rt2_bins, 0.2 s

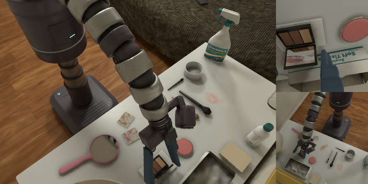R 880 -25 54, 52 -2 -86, 3 100 0, 100. Camera 947 -254 745, -44 39 -81, 66 75 0

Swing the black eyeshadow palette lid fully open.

0 128 128 128 126 109 128 35
